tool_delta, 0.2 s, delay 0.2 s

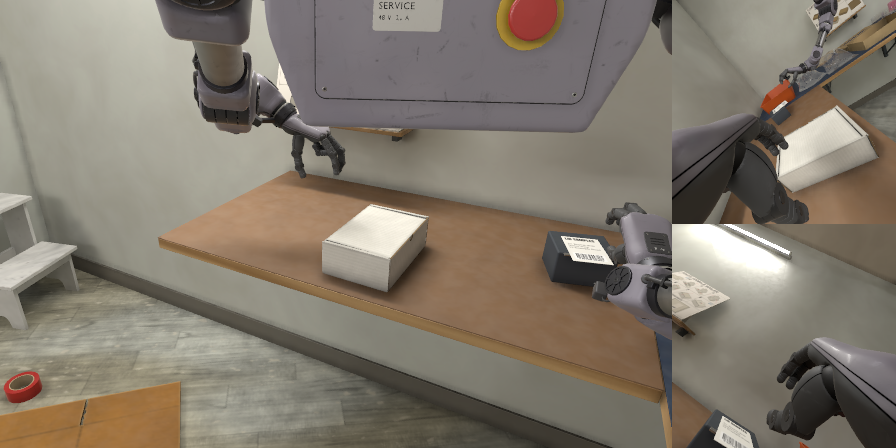R 510 363 748, 20 44 88, 10 -90 43, 37, tips 15 21 124, 23 73 126, 5 73 125, -11 40 66, -27 38 60. L -33 344 1037, 23 97 -7, -93 24 29, 73, tips 15 -3 124, 24 -90 126, 5 -91 125, -11 -40 66, -27 -38 60. Base. Camera 1350, 1 42 91, 100 -2 0

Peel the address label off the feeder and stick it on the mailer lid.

R499448560500500500491t500505500i500496500m500498500r500500501l500500501 L500500500t500500501i500500500m500500500r500500500l500500499 B500500500
